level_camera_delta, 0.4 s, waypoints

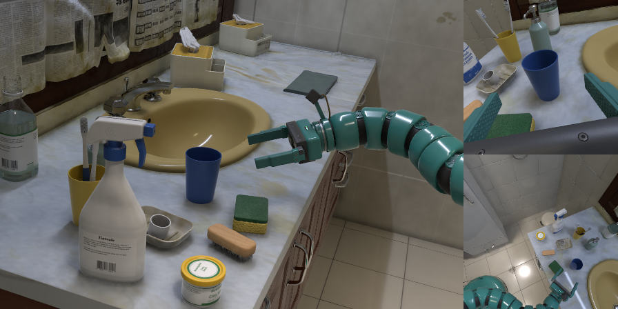R 100 457 1074, -95 29 -9, -10 1 100, 110. Camera 573, 4 40 91, 99 -10 0

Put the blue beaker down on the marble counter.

done
